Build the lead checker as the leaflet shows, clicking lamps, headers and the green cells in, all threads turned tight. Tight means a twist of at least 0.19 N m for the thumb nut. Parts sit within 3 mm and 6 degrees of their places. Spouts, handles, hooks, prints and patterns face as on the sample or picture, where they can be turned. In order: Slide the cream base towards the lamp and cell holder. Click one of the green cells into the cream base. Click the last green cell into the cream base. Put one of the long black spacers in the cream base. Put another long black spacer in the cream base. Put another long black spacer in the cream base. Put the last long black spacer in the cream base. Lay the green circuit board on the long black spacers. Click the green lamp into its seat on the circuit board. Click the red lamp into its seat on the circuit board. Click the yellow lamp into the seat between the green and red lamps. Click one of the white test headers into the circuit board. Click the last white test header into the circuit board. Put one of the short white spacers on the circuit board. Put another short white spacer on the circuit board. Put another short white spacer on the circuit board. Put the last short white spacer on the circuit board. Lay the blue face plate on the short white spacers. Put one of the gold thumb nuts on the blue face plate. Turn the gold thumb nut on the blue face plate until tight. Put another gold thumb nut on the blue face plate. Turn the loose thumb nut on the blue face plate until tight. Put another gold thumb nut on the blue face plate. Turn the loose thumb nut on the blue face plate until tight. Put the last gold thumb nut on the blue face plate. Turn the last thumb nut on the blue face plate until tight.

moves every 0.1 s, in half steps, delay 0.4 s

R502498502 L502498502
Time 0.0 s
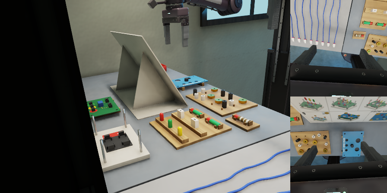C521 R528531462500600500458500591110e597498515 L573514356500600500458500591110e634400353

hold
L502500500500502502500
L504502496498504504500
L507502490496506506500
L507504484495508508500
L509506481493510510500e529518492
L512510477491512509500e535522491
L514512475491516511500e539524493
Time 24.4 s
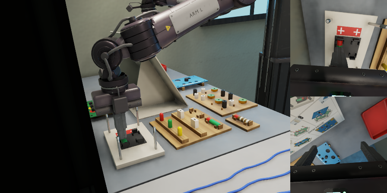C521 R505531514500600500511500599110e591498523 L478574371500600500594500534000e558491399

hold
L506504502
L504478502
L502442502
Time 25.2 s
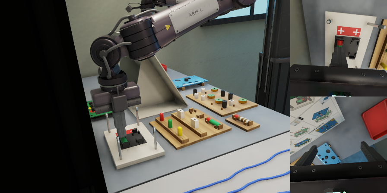C521 R504532513500600500511500599110e591498523 L478571371501600500594499534000e558491400

L606496528492496495500
L622510531492496495500
L628518533492496495500
L628524533490496495500
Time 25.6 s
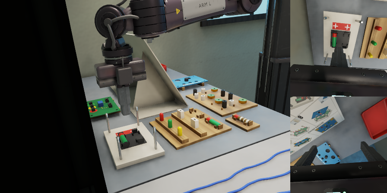C521 R505531514500600500511500599110e591498523 L484557373500600498594501535003e564495406

L626528535490496495500
L622530533492496495500
L614530530494498498500
L589524523494498498500
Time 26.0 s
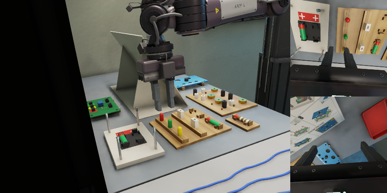C521 R505531514500600500511500599110e591498523 L511560380503600492593500538026e587499415

L561516516496498498500
L531508510
hold
hold
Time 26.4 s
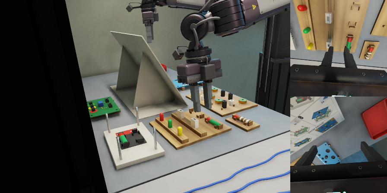C521 R505531514500600500511500599110e591498523 L537567386506599486592500540026e614492412

hold
L502520500
L502540500500500500495e490500473
L500548498498500498500e486502473
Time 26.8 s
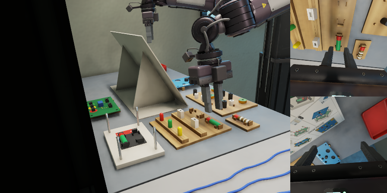C521 R504531514500600500511500599110e591498523 L542568388507599485591500541026e622488408

L500542498e486502475
L502524500
hold
hold
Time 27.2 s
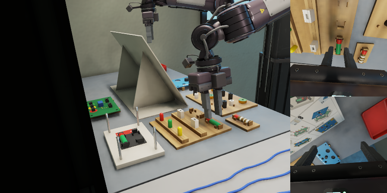C521 R505531514500600500511500599110e591498523 L542574387507599485591500541026e621488405

L502498502500500502479
hold
L502500502500500500500
hold
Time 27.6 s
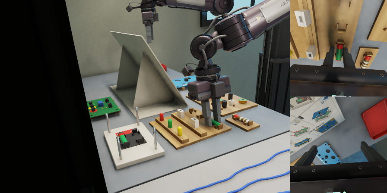C521 R504531514500600500511500599110e591498523 L542579387508598484591499540021e619488402

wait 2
L502476502
L502452502
L500444500
L494446500
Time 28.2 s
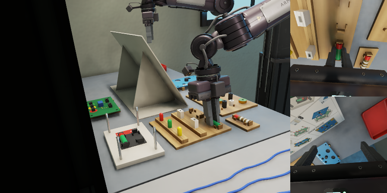C521 R504531514500600500511500599110e591498523 L542579387508598484591500541013e619488402

L466452494500502500500
L437460485
L407464477500504500500
L388468474500504500500
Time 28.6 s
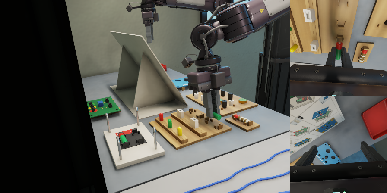C521 R504531514500600500511500599110e591498523 L542571387507598484591500540013e621488407

L380472471498504500500
L380478471498504500500
L384490471500504500500
L390500474500504502500
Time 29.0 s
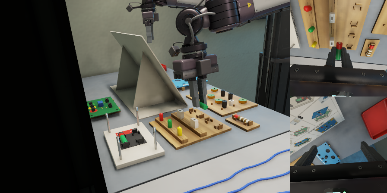C521 R505531514500600500511500599110e591498523 L529562384507599484592500539013e609494413

L415508482500504502500
L447512488
L478508496500502502500
L496500500
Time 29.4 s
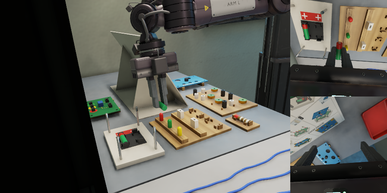C521 R504531514500600500511500599110e591498523 L502558378508598484593499536013e583498407

L504498502
hold
hold
hold
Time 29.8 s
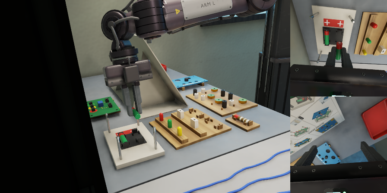C521 R504532514500600500511500599110e591498523 L488560375507598484594499534013e570495402

L502498502
hold
hold
L504514504
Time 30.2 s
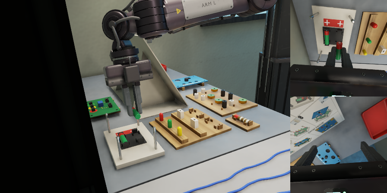C521 R505531514500600500511500599110e591498523 L488560375506598484594499534013e571495402

L504530504498500502500
L502542502
L502548502
L502542502
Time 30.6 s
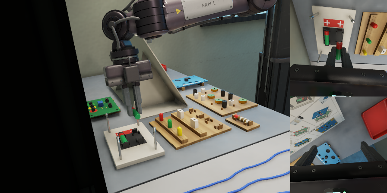C521 R504531514500600500511500599110e591498523 L488560375506599484594499534013e571495402

L502534502
L502526500
L504520502
L502510502
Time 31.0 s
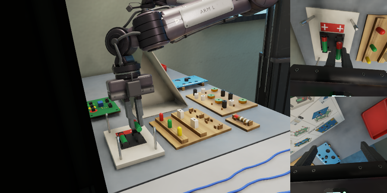C521 R504531514500600500511500599110e591498523 L488571375506598483594500534013e570494398

hold
hold
hold
L504506504502500500510
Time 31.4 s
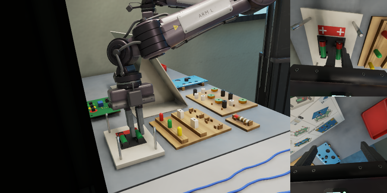C521 R505531514500600500511500599110e591498523 L488575375506598483594501534013e569494397

L504506504502500500507
hold
hold
hold
hold
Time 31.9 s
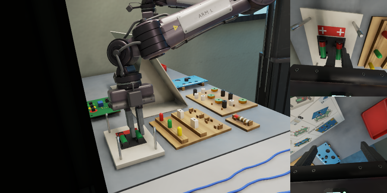C521 R505531514500600500511500599110e591498523 L488576375506598483594500534013e568493397

L502486500
L502466500
L502464502
L504478502
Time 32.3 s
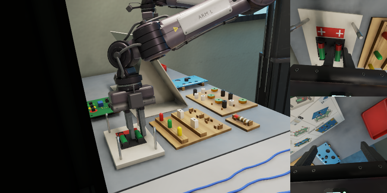C521 R504532514500600500511500599110e591498523 L488577376506598483594500534020e568494397

L504490502
hold
hold
L502498500500500500480
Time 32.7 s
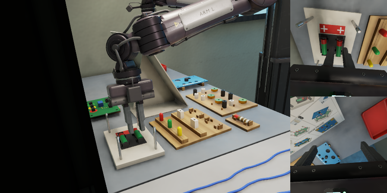C521 R505531514500600500511500599110e591498523 L488572375506599484594500534020e570494398

hold
hold
L502498502
hold
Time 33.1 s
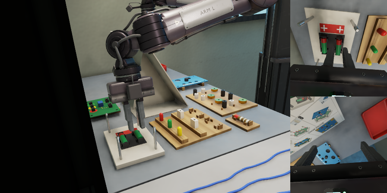C521 R504531514500600500511500599110e591498523 L488571375506599484594500534020e570494398

hold
L502500502
L502510502
L502522502
L502528500
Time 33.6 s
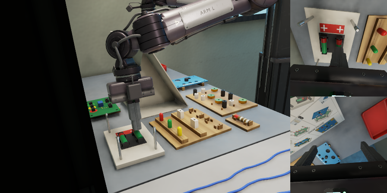C521 R504531514500600500511500599110e591498523 L488571375506599484594500534000e570494398

L504532500
L506532500
L506530500500500498500
hold
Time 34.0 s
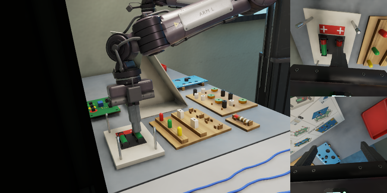C521 R505531514500600500511500599110e591498523 L488573376506599484594500534000e569494398

hold
L506510502
L506486502
L504452502
